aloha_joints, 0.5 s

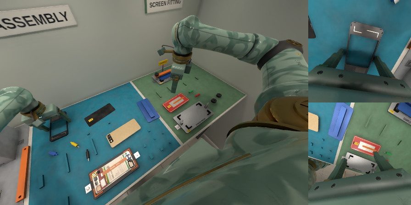R joints 87 73 -71 123 133 -122 -125, 403 -334 999, 1 0 -100, 61 -79 1, 80. L joints 76 22 -68 50 98 -104 -125, 629 233 835, 1 -1 -100, 5 100 -1, 90. Torso joints 299. Base. Camera 145 -42 1328, 52 -35 -78, -55 -83 0
[1.331, 0.379, -1.183, 0.876, 1.714, -1.812, -2.182, 0.82, 1.519, 1.266, -1.233, 2.144, 2.321, -2.132, -2.190, 0.72, 0.299, 0.000, 0.000, 0.000]

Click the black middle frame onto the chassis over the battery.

[1.333, 0.380, -1.183, 0.880, 1.717, -1.818, -2.177, 0.55, 1.519, 1.266, -1.233, 2.144, 2.320, -2.132, -2.190, 0.72, 0.299, 0.000, 0.000, 0.000]
